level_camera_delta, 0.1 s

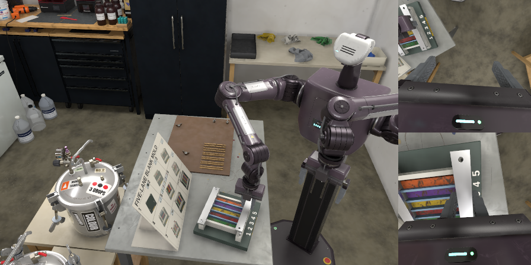R 198 1063 850, 1 100 0, 92 -1 -38, 28. L 371 758 665, 0 100 0, 76 0 -65, 110. Base. Camera 1162, 0 62 78, 100 1 0

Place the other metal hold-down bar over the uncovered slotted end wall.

R503499493499498500472 L500500501500500500500 B500500500
